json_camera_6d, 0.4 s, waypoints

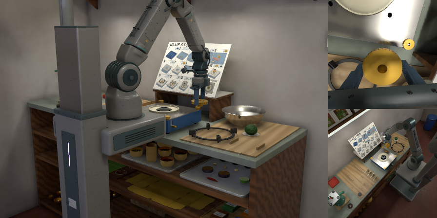R 174 -39 1766, 0 97 24, 42 -22 88, 77. Base. Camera 508, 0 -97 -23
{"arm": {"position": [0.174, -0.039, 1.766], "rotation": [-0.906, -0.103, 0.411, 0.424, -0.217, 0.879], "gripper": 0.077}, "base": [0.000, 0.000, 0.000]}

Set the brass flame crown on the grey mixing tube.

{"arm": {"position": [0.036, -0.068, 1.826], "rotation": [-0.902, -0.104, 0.419, 0.432, -0.216, 0.876], "gripper": 0.067}, "base": [0.000, 0.000, 0.000]}
